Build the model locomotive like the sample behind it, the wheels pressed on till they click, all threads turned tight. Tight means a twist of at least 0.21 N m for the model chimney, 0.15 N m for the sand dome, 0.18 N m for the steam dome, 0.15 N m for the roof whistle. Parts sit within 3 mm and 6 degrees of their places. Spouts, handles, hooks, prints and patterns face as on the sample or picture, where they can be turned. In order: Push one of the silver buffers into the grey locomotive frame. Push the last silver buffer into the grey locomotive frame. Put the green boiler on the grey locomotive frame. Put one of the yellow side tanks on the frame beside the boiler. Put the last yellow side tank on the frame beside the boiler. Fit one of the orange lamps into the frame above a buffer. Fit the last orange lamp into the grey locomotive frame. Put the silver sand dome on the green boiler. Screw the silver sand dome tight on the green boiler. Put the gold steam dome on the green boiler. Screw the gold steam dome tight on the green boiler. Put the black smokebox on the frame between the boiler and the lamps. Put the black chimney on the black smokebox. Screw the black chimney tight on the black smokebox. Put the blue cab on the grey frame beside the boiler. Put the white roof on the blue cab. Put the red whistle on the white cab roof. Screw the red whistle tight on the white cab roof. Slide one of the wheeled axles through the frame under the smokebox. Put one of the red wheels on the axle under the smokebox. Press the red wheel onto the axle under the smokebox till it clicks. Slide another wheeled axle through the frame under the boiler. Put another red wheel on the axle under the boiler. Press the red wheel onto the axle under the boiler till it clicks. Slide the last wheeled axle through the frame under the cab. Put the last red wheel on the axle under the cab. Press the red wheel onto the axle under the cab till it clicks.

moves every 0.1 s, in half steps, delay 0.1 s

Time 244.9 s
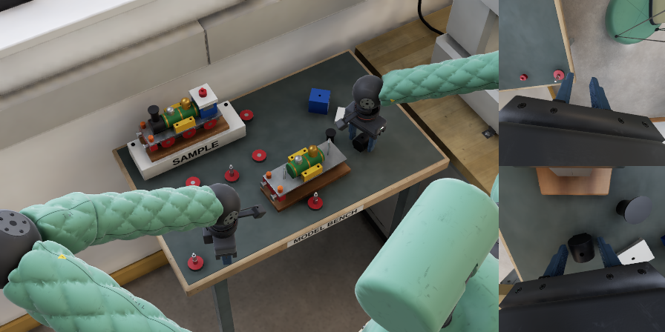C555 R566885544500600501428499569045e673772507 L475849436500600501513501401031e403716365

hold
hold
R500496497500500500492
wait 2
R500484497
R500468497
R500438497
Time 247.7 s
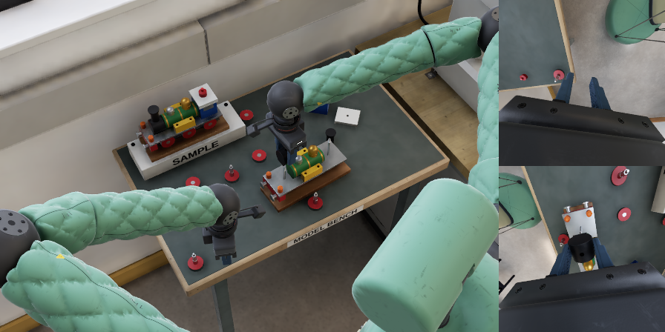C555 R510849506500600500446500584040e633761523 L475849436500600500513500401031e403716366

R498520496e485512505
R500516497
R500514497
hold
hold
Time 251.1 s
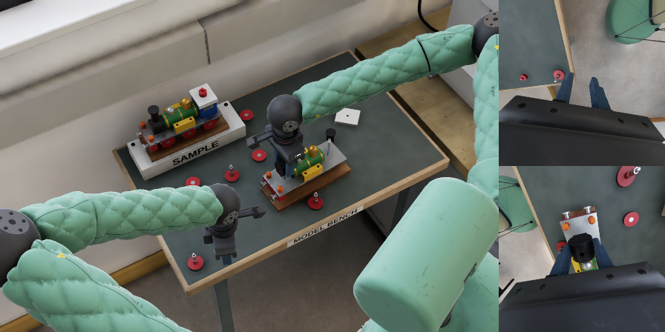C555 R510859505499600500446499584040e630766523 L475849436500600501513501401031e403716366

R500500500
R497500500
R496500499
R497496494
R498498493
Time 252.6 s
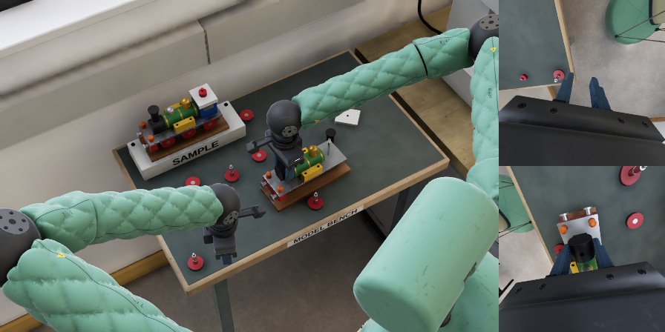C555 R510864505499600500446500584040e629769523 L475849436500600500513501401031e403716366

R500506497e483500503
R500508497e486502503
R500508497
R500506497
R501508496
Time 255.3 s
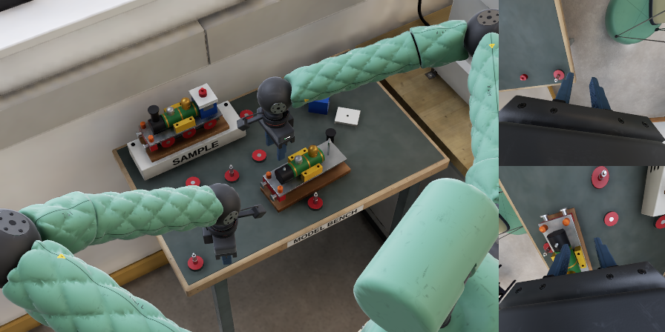C555 R503856519499600500451500587046e626765524 L475849436500600500513501401031e403716366

R497486596500512500500e480504503
R522486587501512499500e497502500
R553492575503512500500e527504495
R577492565501510501500e548502490
R593494556500510500500
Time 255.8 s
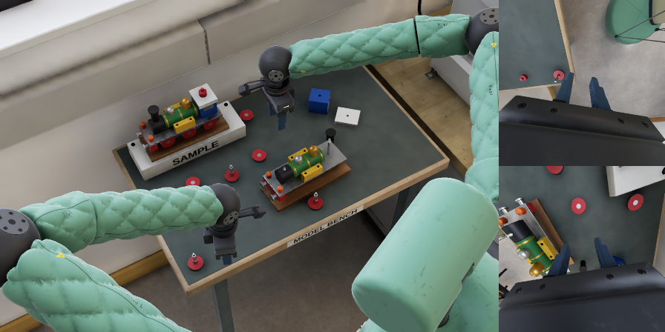C555 R508854543500600500460500592046e627764524 L475849436500600500513501401031e403716366

R600496551500512500500
R600504543501512499500
R596516533501510499500
R587532519501512499500
R572548500500512500500e534514488
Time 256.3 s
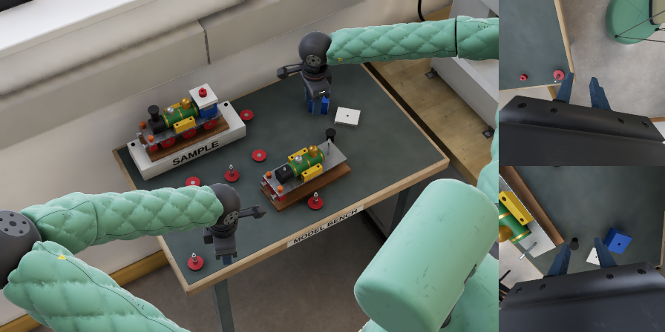C555 R533856555500600500469500595046e648766518 L475849436500600501513501401031e403716365

R553558482500510500500
R537564472501510499500
R523556470501508499500
R512540476500506500500
R505522483
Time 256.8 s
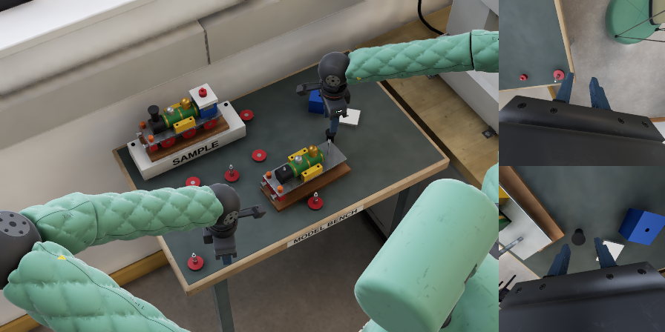C555 R544872551500600500478500597046e657770515 L475849436500600501513501401031e403716365

R503512489
R501502493
R501498496
hold
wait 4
R497506497
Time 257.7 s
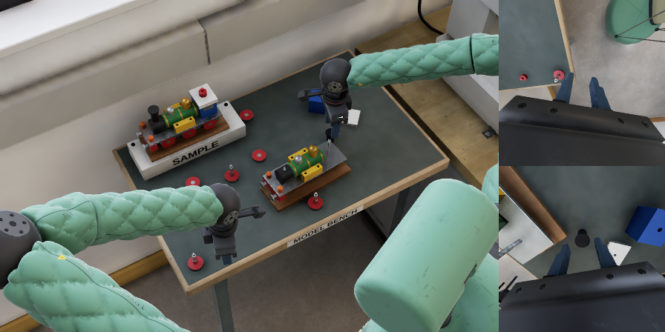C555 R545875549500600500478500598046e657771515 L475849436500600500513501401031e403716365

R496516499
R496526499
R499528499
R500520497
R500510497
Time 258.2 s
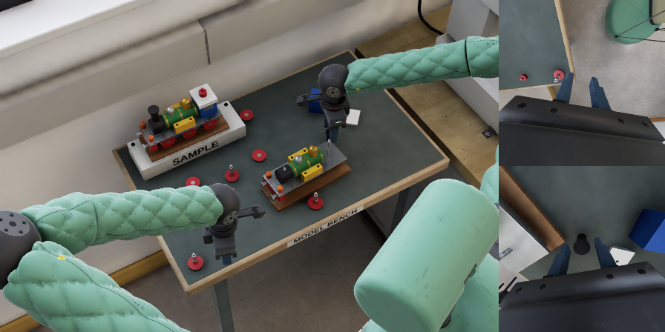C555 R544881550500600500478500598046e655773516 L475849436500600500513501401031e403716365

hold
hold
R501496496500500500478
hold
hold
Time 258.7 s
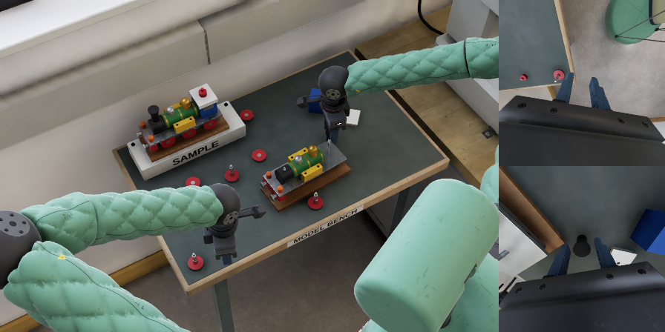C555 R544882549500600500478500598040e655773516 L475849436500600501513501401031e403716365

hold
hold
R500496497500500500492
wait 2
R500484497
R498468496
R493442487500496500500e494484503
R485420481500490500500e493474504
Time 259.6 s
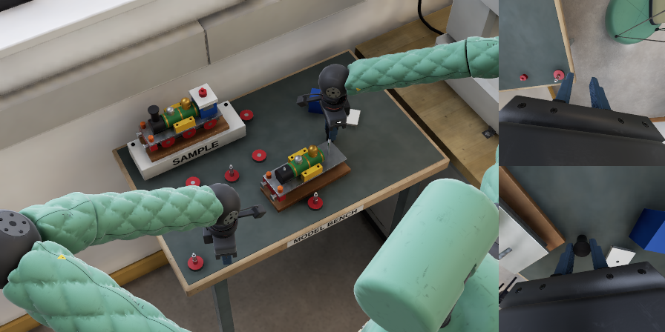C555 R544879549500600500478500598029e655773515 L475849436500600500513501401031e403716365

R479400472501484499500
R474396464501480499500
R468396458500478500500
R463406454500476500500
R456424442500476500500e468478514
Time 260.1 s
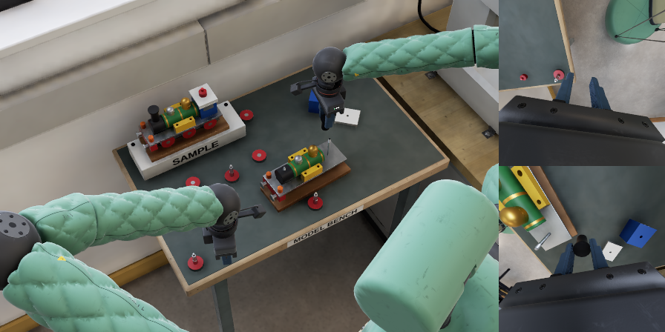C555 R538856542500600500465500594029e657766515 L475849436500600501513501401031e403717365

R447442431500476500500e455480518
R437466418499476499500e441488524
R433484411499478499500e431496526
R428498407500478500500e421498527
R434506413500478500500e421506525
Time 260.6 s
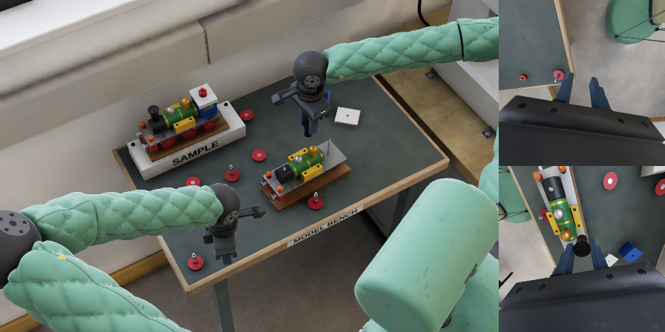C555 R524844524501600500446500584029e647761518 L475849436500600501513501401031e403716365

R440510421499480501500e423504523
R453518436499486501500e431508517
R466514457499490501500
R484518474500494500500
R494506489
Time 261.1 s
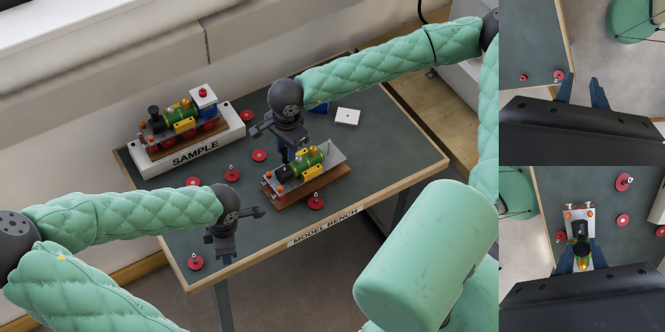C555 R511848506500600500433500575029e632762523 L475849436500600500513500401031e403717366

R500508494
hold
hold
hold
hold
hold
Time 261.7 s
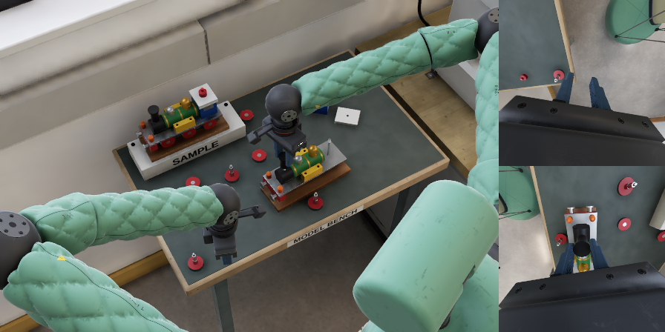C555 R510850505500600500433500574029e631763523 L475849436500600500513501401031e403717365

hold
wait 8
R501500496499500501500
R501502496
R501502496499500504500
R500502497
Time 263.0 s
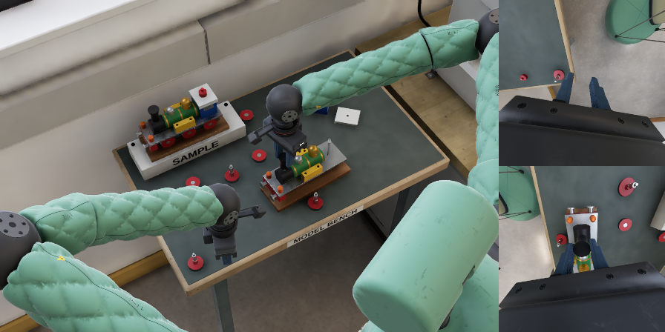C555 R510851505499600499433500574029e631763523 L475849436500600500513501401031e403717365

R500506497
R500508497
R500508497
R500506497
R500496497
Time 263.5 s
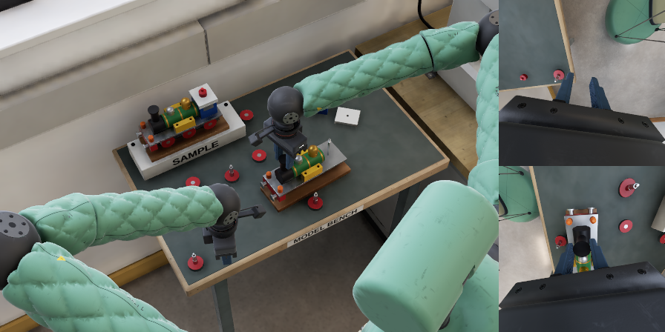C555 R510853505498600499433500574029e632764523 L475849436500600501513501401031e403717365

hold
hold
hold
hold
hold
R501496496499544499490
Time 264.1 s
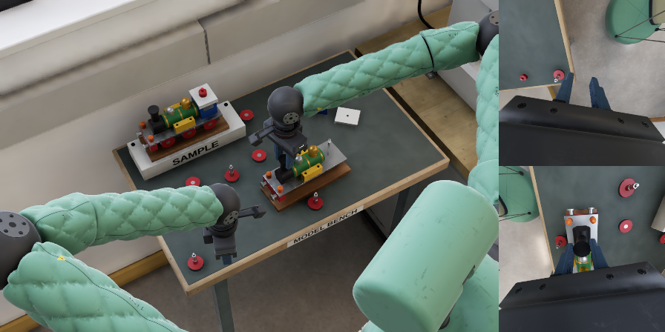C555 R510853505498600499433500574029e632765523 L475849436500600500513501401031e403717365

R501496496499586499500
R501496496497608497500e492506503
R501496496497610497500
R501496496497610497500
R501498496496610499500e489510503
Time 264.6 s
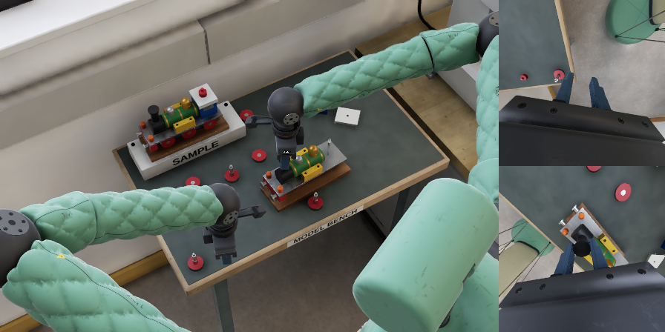C555 R510853505498600500504500600029e632765523 L475849436500600501513501401031e403716366

R501498496496610499500
R501498496496610499500e489508503
R501498496496612499500
R501498496494610500500e493508502
R501498496497612500500
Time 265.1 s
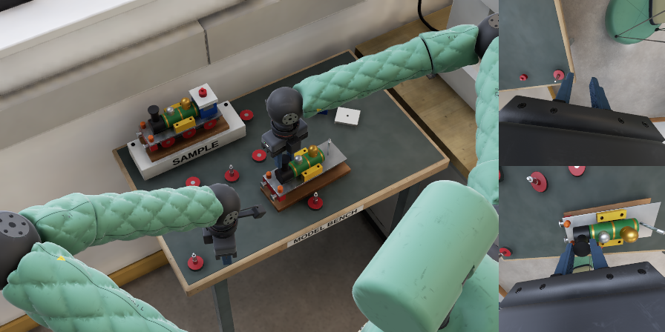C555 R510853505499600499586501552029e632767523 L475849436500600500513501401031e403717365

R501498496497610500500
R501498496497608500500e493510502
R501498496499612499500
R501498496499610499500
R501498496499600499510e487510502
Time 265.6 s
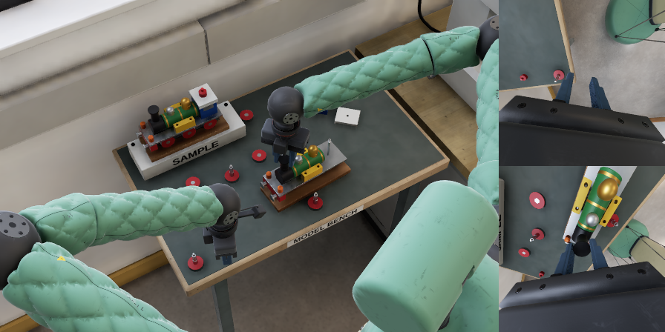C555 R510853505498600499590501456029e633768523 L475849436500600500513501401031e403717365

R501498496498550496508
R500498494500490494500
R498496496501438496500
R497494497501406499500e479494505
R500496497501394499500
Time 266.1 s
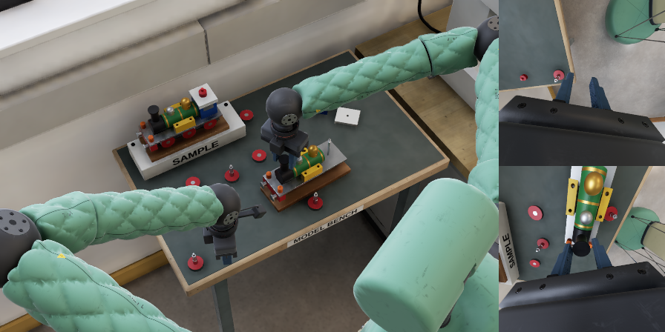C555 R510853505500600500588500452037e632769523 L475849436500600500513501401031e403716366

R501496496500390500500
R500494497500388500500e489496503
R501496499500388500500
R500496497500388500500
R500500497500388500500e487498505
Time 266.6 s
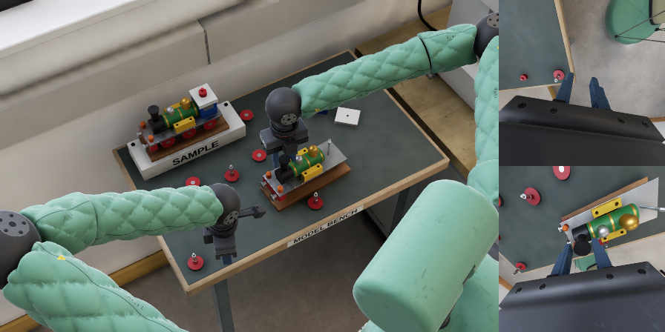C555 R510853505500600500588500547037e631767523 L475849436500600501513501401031e403716365

R500498497500390500500
R500496497500388500500
R501498496500388500500e487498502 Le499512504
R500496497500388500500
R500496497500388500500
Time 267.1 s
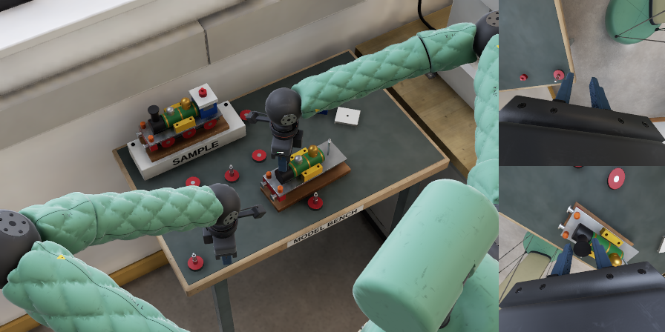C555 R510853505501600500509500600037e631766523 L475849436500600500513501401031e403716366

R500496497500390500500e487496502 Le499510504
R500496497500388500500
R498496496500388500500
R498496496500390500500e489496503
R500498497500390500500
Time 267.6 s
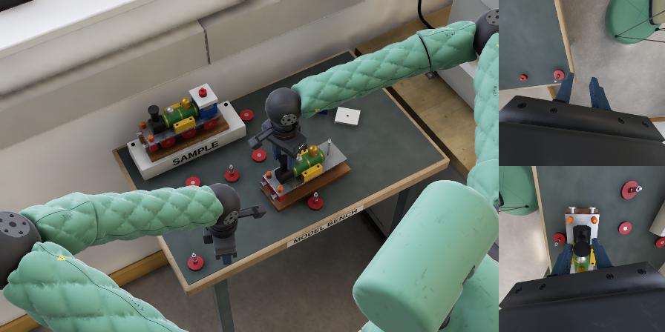C555 R510853505500600500421500562037e630764523 L475849436500600500513501401031e403716365

R500496497500390500500
R501498496499388499500e487500502 Le499512504
R500496497500388500500
R500496497500388500500e484496502
R500496497500390500500
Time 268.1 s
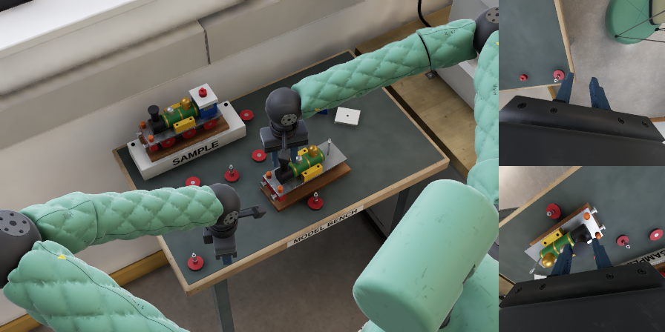C555 R510853505500600500405500468037e630763523 L475849436500600500513501401031e403716366

R500496497500388500500
R500494497500388500500e489496503
R501498496500398500500
R500498497500434500500
hold
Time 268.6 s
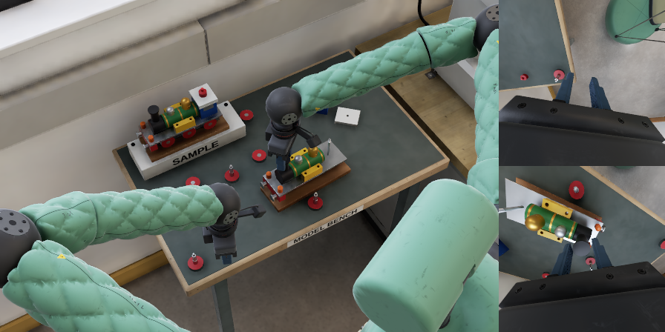C555 R510853505500600500471500404037e630761523 L475849436500600501513501401031e403716366

hold
hold
R498496496500516500482
R500496497500536500500
R500496497500566500500e484502502
